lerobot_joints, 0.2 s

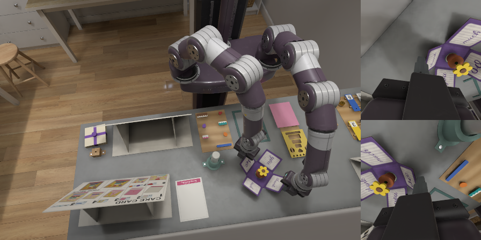R joints -31 44 35 82 2 17 78, 403 23 61, 3 3 -100, -75 -65 -4, 0. L joints -2 69 12 58 1 42 -48, 570 165 61, -3 -2 -100, -76 -65 3, 0. Torso joints 815. Base. Camera 668 -259 1005, -47 2 -88, 14 99 -5
{"right_j1.pos": -31.4, "right_j2.pos": 43.7, "right_j3.pos": 35.1, "right_j4.pos": 82.4, "right_j5.pos": 2.4, "right_j6.pos": 16.5, "right_j7.pos": 78.2, "right_grip.pos": 0, "left_j1.pos": -2.3, "left_j2.pos": 68.9, "left_j3.pos": 11.8, "left_j4.pos": 58.3, "left_j5.pos": 1.5, "left_j6.pos": 42.4, "left_j7.pos": -48.0, "left_grip.pos": 0, "t1.pos": 814.9, "forward.pos": 0.0, "left.pos": 0.0, "turn_left.pos": 0.0}

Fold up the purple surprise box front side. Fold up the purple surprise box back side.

{"right_j1.pos": -31.7, "right_j2.pos": 44.8, "right_j3.pos": 33.4, "right_j4.pos": 80.2, "right_j5.pos": 2.1, "right_j6.pos": 19.3, "right_j7.pos": 78.8, "right_grip.pos": 1, "left_j1.pos": -3.2, "left_j2.pos": 66.4, "left_j3.pos": 13.0, "left_j4.pos": 61.0, "left_j5.pos": 1.8, "left_j6.pos": 41.4, "left_j7.pos": -47.4, "left_grip.pos": 0, "t1.pos": 814.8, "forward.pos": 0.1, "left.pos": 0.0, "turn_left.pos": 0.0}
